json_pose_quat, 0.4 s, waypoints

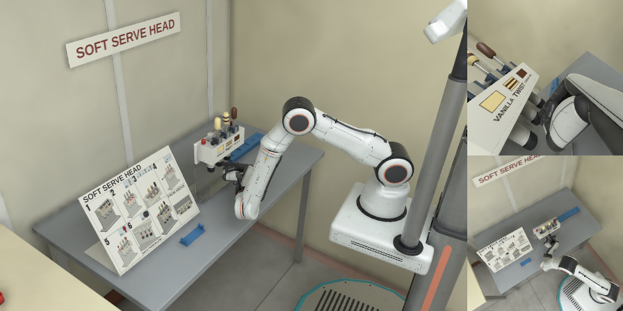R 700 -4 126, 96 -27 -9, -27 -96 1, 0, tips 30 63 114, 24 68 177, 9 62 106, -14 57 94, -31 55 85. Base. Camera -67 1296 1128, 41 -74 -53, -87 -50 1
{"arm": {"position": [0.700, -0.004, 0.126], "rotation": [0.095, 0.731, -0.100, 0.669], "gripper": 0.000, "thumb": [0.030, 0.063, 0.114], "index": [0.024, 0.068, 0.177], "middle": [0.009, 0.062, 0.106], "ring": [-0.014, 0.057, 0.094], "little": [-0.031, 0.055, 0.085]}, "base": [0.000, 0.000, 0.000]}

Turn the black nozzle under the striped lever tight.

{"arm": {"position": [0.714, -0.016, 0.127], "rotation": [0.093, 0.731, -0.099, 0.669], "middle": [0.009, 0.061, 0.105], "ring": [-0.014, 0.058, 0.094], "little": [-0.032, 0.055, 0.086]}}
